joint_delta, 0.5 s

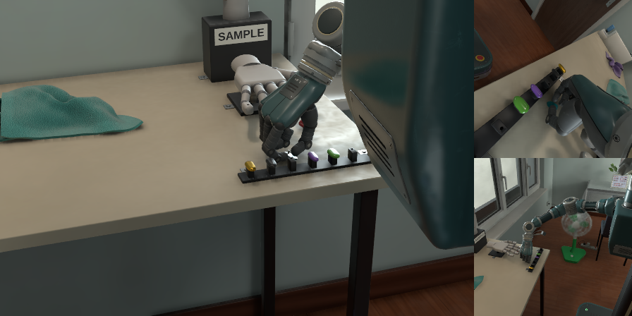R joints 77 18 -101 65 121 -57 -84, 559 48 -2, 9 1 -100, -41 91 -3, 1, tips 18 35 106, 18 59 108, 6 43 74, -10 40 66, -21 39 60. Torso joints 640. Base. Camera -444 301 534, 88 -15 -46, -17 -98 -2

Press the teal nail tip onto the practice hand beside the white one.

R498502501498500498496501t500499502i500500500m500500500r500500500l500500500 B500500500
